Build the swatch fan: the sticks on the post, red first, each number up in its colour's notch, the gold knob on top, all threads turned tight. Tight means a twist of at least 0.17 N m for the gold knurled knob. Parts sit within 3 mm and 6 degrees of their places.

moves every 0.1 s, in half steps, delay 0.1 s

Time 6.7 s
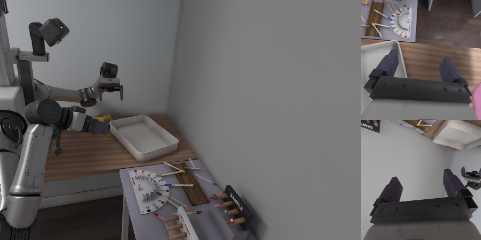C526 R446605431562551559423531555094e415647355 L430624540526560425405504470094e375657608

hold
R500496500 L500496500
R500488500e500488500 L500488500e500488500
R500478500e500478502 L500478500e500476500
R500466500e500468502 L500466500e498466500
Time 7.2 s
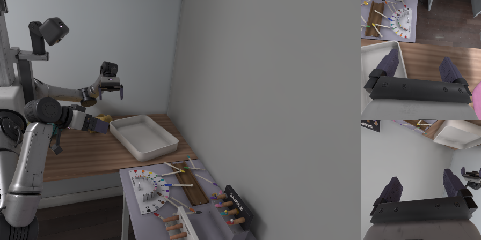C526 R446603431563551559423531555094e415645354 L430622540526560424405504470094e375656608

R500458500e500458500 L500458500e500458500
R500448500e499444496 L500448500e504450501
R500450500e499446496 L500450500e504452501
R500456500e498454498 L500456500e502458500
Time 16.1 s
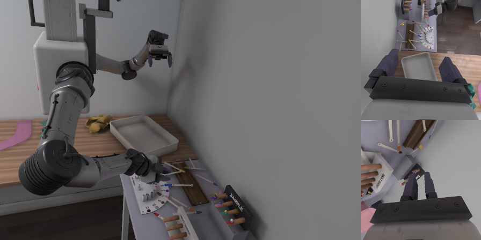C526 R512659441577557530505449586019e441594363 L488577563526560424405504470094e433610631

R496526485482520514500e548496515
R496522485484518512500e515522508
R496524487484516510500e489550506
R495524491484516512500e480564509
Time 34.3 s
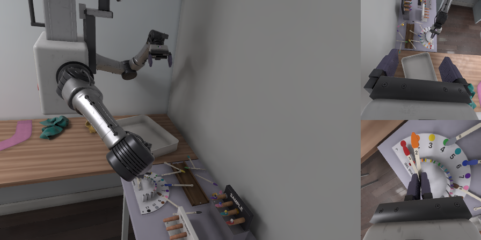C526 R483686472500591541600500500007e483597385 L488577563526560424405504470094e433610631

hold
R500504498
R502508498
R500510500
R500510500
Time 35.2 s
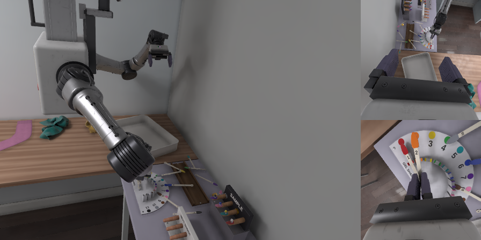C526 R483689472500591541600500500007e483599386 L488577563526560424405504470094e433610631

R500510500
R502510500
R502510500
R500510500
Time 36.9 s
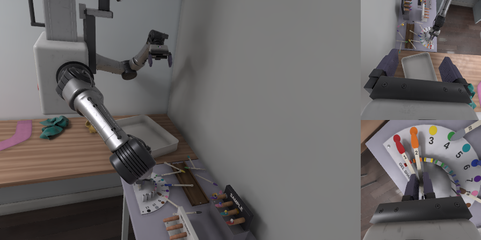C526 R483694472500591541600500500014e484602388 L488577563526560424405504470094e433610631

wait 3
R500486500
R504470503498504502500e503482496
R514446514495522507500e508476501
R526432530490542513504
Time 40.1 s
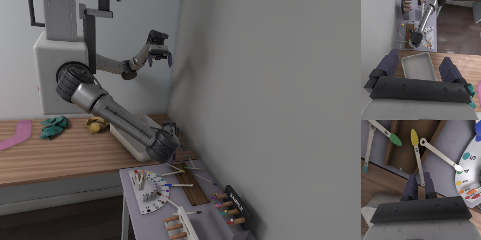C526 R518691511518598490451500413018e504620438 L488577563526560424405504470094e433610631

R502520498
R502510500
hold
hold
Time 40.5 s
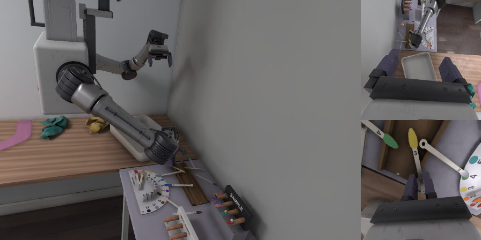C526 R519696510519598490451500413018e502622439 L488577563526560424405504470094e433610631

R500500500500500500482
hold
hold
hold
hold
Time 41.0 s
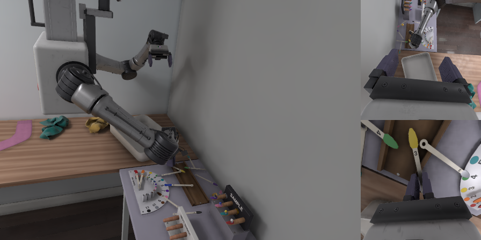C526 R519696510519598490451500413008e502622439 L488577563526560424405504470094e433610631

hold
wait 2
R500486500
R497470495500496500500
R485448480500476500500
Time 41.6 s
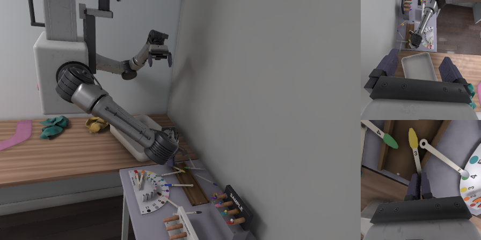C526 R518695510519598490451500413007e503622439 L488577563526560424405504470094e433610631

R471434462500450500500
R458450443500428500500e501450423
R447474434500414502500e492452416
R441490431498406502500e482460413
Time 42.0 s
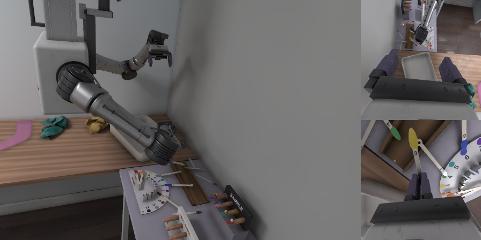C526 R513684503521598497483501402007e504614427 L489577563526560424405504470094e433610631

R439496431500404500500e476462414
R440498429500406500500
R442498429500408502500
R443500433500410500500
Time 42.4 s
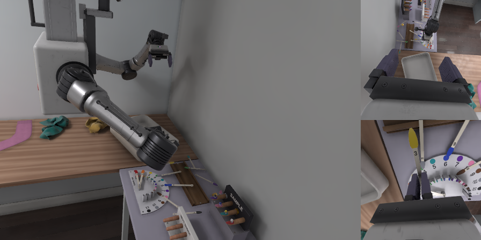C526 R500682488518598511551500414007e499605408 L488577563526560424405504470094e433610631

R444506437500414500500e466466441
R455516449498432500500e475476460
R471522463500452500500e483488477
R484522482500474500500e493498491
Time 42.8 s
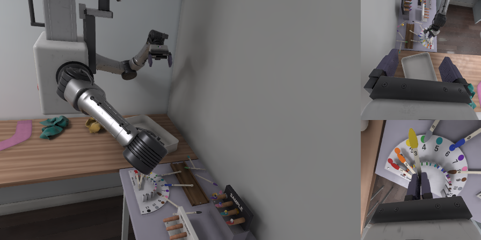C526 R488683474509598519591500459007e491599395 L488577563526560424405504470094e433610631

R495514493500490500500e498504500
R498506500
R500502500
hold
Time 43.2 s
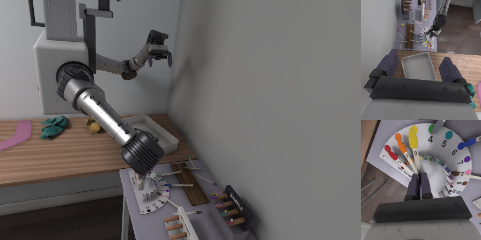C526 R486687472506598520596500471007e490599393 L488577563526560424405504470094e433610631

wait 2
R500504500
R500510498
R500512498
R500510500
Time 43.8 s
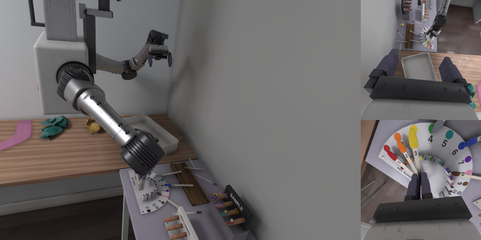C526 R486688472506598520595500470007e490599394 L488577563526560424405504470094e433610631

R500510500
R500510500
R500510500
R500510500
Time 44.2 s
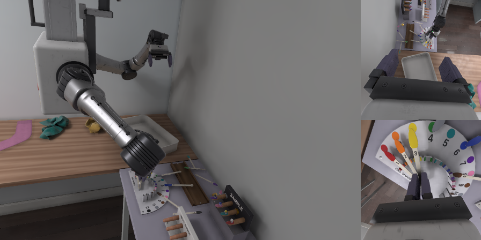C526 R486690472506598520595500470007e490600394 L488577563526560424405504470094e433610631

R500510500
R500510500
R500510500
R500510500
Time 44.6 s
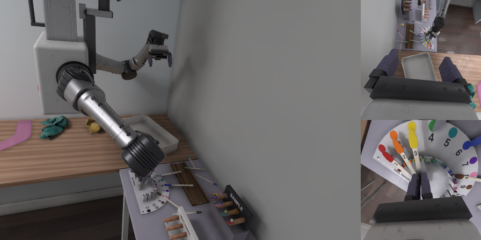C526 R486692472506598520595500470007e491602395 L488577563526560424405504470094e433610631

R500510500
R500510500
hold
hold
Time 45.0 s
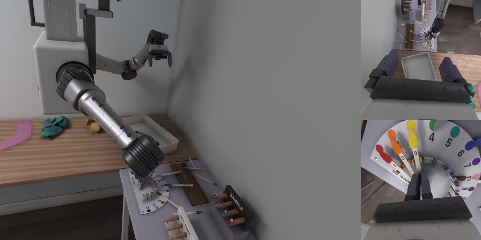C526 R486695472506598520596500470007e491603396 L488577563526560424405504470094e433610631

hold
R502500500500500500510
R502500500500500500507
hold
R500500500
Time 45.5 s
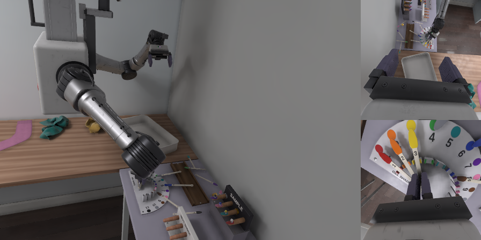C526 R486695472506598520596500470012e491603396 L488577563526560424405504470094e433610631

hold
hold
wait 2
R500488500
R504472503498496500500
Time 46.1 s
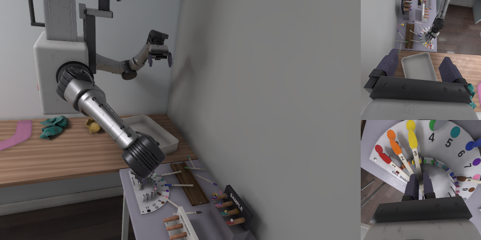C526 R486695472506598520596500470014e491603396 L488577563526560424405504470094e433610631

R521450511497482492500
R539434524495464481504
R559444539492444473500e534464531
R574466549488430468500e547468555
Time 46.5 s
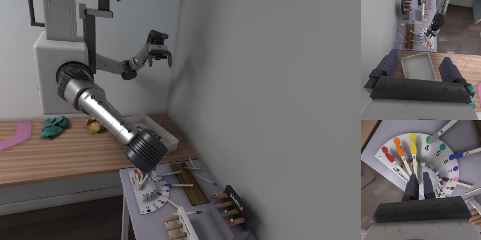C526 R492683475512597519599490489014e492598396 L488577563526560424405504470094e433610631

R581486552483426465500e549476566
R579496552479426463500e547480569
R579498552477426462500e537492566
R579498552475426464500e531494563
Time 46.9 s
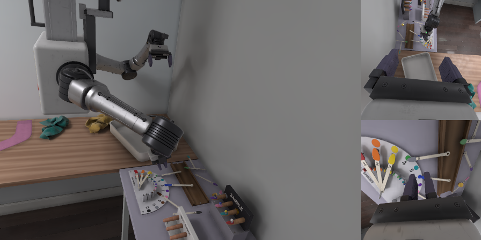C526 R509680486527595517583468545018e503592409 L488577563526560424405504470094e433610631

R580500550471428465500e529496567
R580500550469428465500e525496564
R579500552464430467500e523500568
R577502552462432466500e519504565
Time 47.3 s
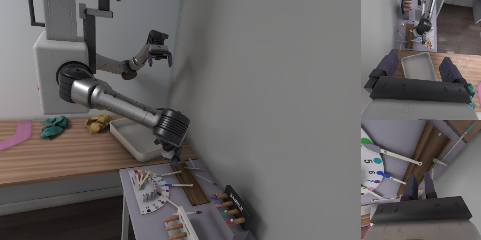C526 R527680497543589515537467587018e509591423 L489577563526560424405504470094e433610631

R576502549460436468500e514512561
R570504544460440470500e510512556
R557510537467452475500e506518545
R541516526474466482500e501522533
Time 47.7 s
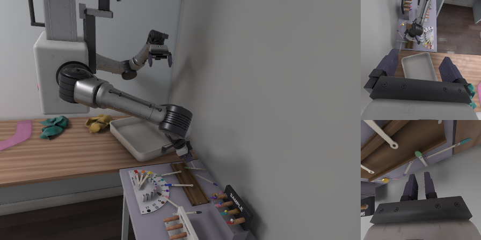C526 R543681508556582513488493599018e512592437 L489577563526560424405504470094e433610631

R522514513485480490500e501514522
R509510505
R502506500
R498502500500500500500
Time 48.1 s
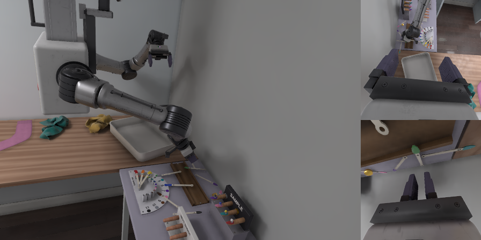C526 R547684511560579513476503597018e513595442 L488577563526560424405504470094e433610631

hold
hold
R506508501
R516516502
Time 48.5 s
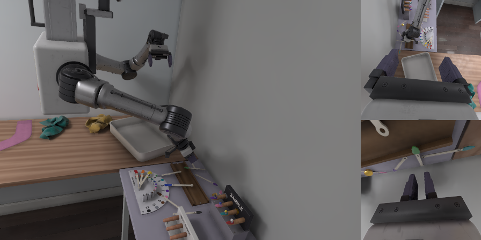C526 R547684511560579513475503597018e513595442 L488577563526560424405504470094e433610631

R525526506
R535534509
R539538510
R537536509
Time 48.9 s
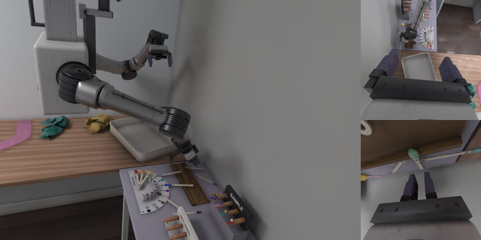C526 R553690512560579513475503597018e512599446 L488577563526560424405504470094e433610631

R529528506
R522522503
R514512504
R508506501
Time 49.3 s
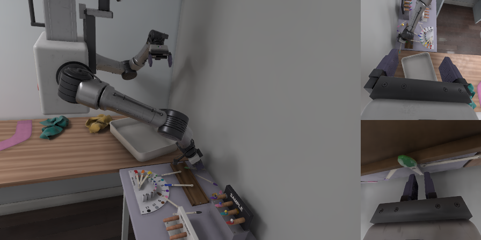C526 R559696514560579513475503597018e511604451 L488577563526560424405504470094e433610631

hold
hold
R500500500500500500482
hold
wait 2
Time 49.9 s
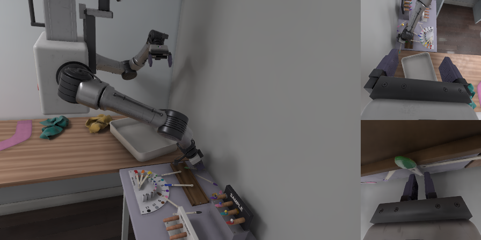C526 R560697514560579513475503597018e511605452 L488577563526560424405504470094e433610631

hold
hold
hold
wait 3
R498486500
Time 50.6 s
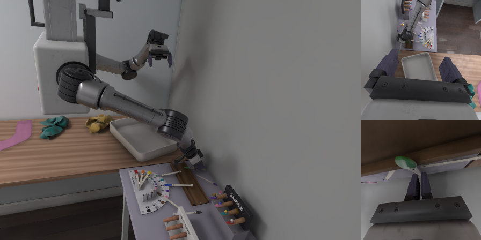C526 R560697514560579513475503597007e511605452 L488577563526560424405504470094e433610631

R494470497500504500500
R480446483500524498500
R458430468501546496500
R434442452501568496500e503478478
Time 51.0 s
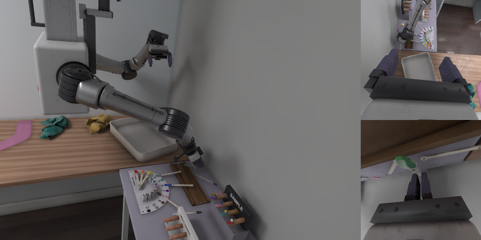C526 R558690512561579508483503598007e512601449 L489577563526560424405504470094e433610631

R418464440501584496500e499498490
R410482437499592494500e496518499
R406492436497594493500
R404496436495594495500
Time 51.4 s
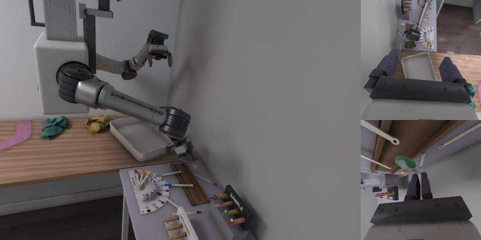C526 R542681500558577474539501592007e512599445 L488577563526560424405504470094e433610631

R402498435495594495500
R402498437494592497500e493522493
R400498439492592497500e502492498
R399498441492594499500e507476497
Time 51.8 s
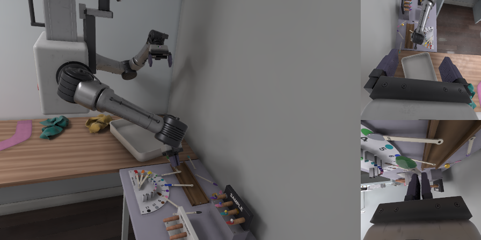C526 R521680487531574440589501546007e510606443 L488577563526560424405504470094e433610631

R399498443492594499500e503480478
R402502448492592501500e493502452
R408508452494586501500e483520437
R425516463496568501500
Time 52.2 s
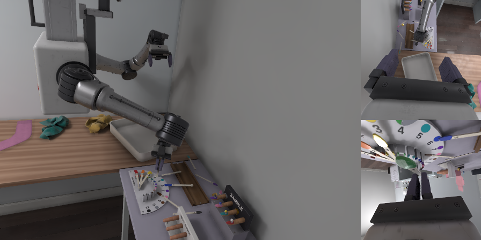C526 R500680475486570430598500480007e510604438 L489577563526560424405504470094e433610631

R445520474496550501500
R469518488498528502500
R488514496500512502500
hold
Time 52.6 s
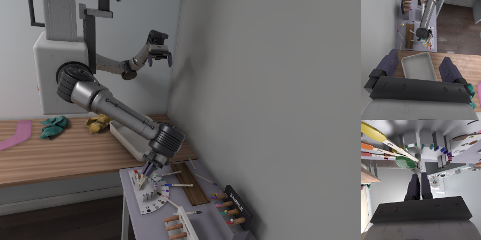C526 R488683469460568439584500445007e506608428 L488577563526560424405504470094e433610631

hold
hold
R500502500
R500506500
R500508498
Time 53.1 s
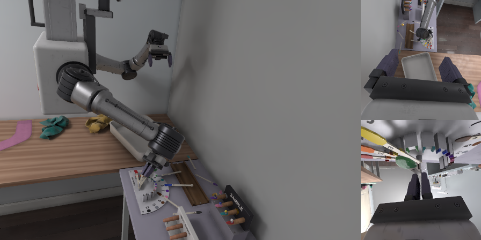C526 R487684469459568440583500444007e506609428 L488577563526560424405504470094e433610631

R500510498
R500510500
R500510500
R500510500
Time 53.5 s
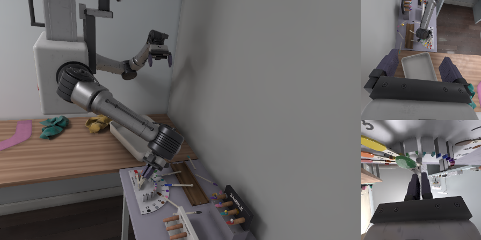C526 R487686469459568439583500444007e506610429 L488577563526560424405504470094e433610631

R500510500
R500510500
R500510500
R500510500
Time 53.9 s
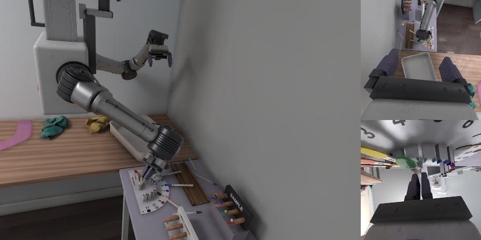C526 R487688469459568440583500444007e506611429 L488577563526560424405504470094e433610631

R500510500
R500510500
R500510500
R500510500
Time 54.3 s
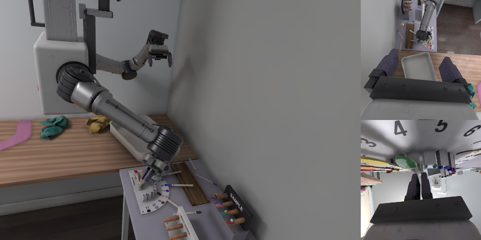C526 R487691469459568440583500444007e505612430 L488577563526560424405504470094e433610631

hold
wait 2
R500500500500500500510
R500500500500500500507
hold
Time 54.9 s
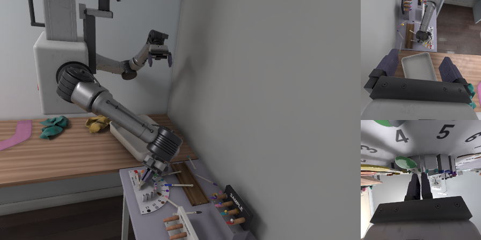C526 R487692469459568439583500444007e505613430 L488577563526560424405504470094e433610631

hold
hold
hold
hold
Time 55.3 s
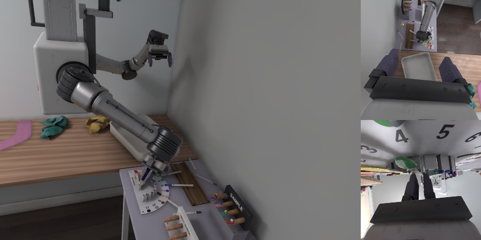C526 R487692469459568439583500444014e505613430 L488577563526560424405504470094e433610631

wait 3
R500488500
R506472503502498500500
R526452518516494500500
R549442537532490503504
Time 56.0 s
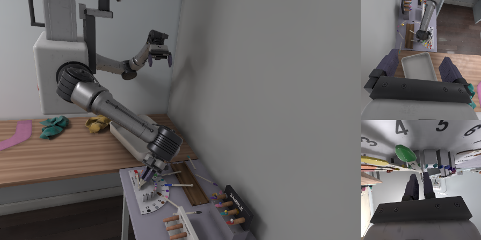C526 R488689469459568440583501444014e506611429 L488577563526560424405504470094e433610631

R574458559548482503500e511460494
R591482572558476502500
R596498578563474501500
R596506578563472497500
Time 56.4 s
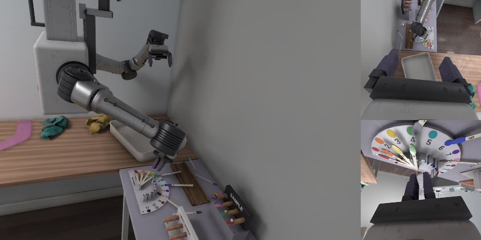C526 R502681481464584460589519459018e508604427 L489577563526560424405504470094e433610631

R596510578562470493500
R598510579562470489500e502510516
R598508579561468486500
R598508579559468482500
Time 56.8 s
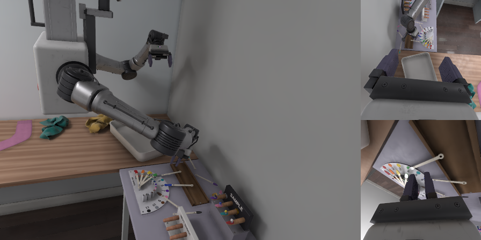C526 R523682498472596496596527490018e508605430 L488577563526560424405504470094e433610631

R594510576557470480500
R587512571554474477500
R571516557541478480500
R551520542531484484500
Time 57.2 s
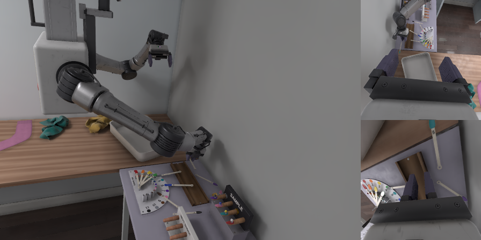C526 R544683514482593531597511521018e507612437 L488577563526560424405504470094e433610631

R529518524518492490500e497516524
R509514509
R502508500502500498500
hold
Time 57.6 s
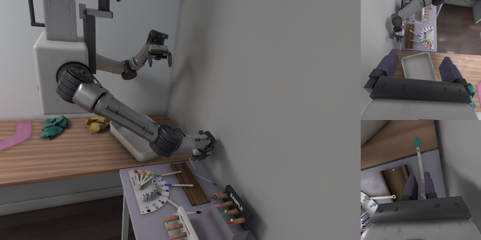C526 R551686520487589543596500529018e506616443 L488577563526560424405504470094e433610631

hold
R500500502
hold
hold
R498510502
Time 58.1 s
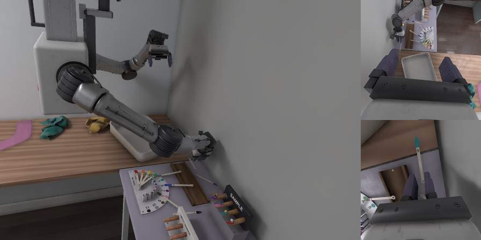C526 R551687520487589544596500529018e506616443 L488577563526560424405504470094e433610631

R497522506
R495538509
R494548513
R496546512
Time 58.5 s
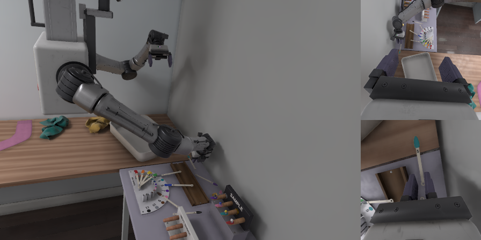C526 R551691521487589544596500529018e505619445 L488577563526560424405504470094e433610631

R497534510
R499520506
R500510502498500500500
hold
